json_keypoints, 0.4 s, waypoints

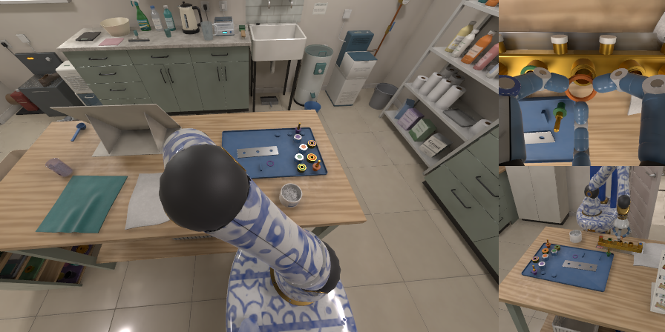R 368 267 966, 0 0 -100, 56 83 0, 31, tips 0 -24 133, 20 11 132, -20 11 132. Base. Head -4 54. Camera 13 146 1588, 59 -4 -81, -7 -100 0
{"arm": {"points": [368.2, 267.4, 1086.0, 354.3, 246.5, 966.0, 382.5, 288.5, 966.1], "thumb": [0.0, -24.5, 132.5], "index": [19.8, 10.8, 132.4], "middle": [-20.3, 10.7, 131.7]}, "base": [0.0, 0.0, 0.000], "head": [-0.070, 0.943]}

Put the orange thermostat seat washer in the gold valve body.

{"arm": {"points": [368.3, 268.2, 1080.4, 358.2, 253.4, 960.4, 378.0, 283.2, 960.4], "thumb": [0.0, -20.6, 130.9], "index": [15.6, 7.0, 130.1], "middle": [-15.6, 8.5, 129.6]}}
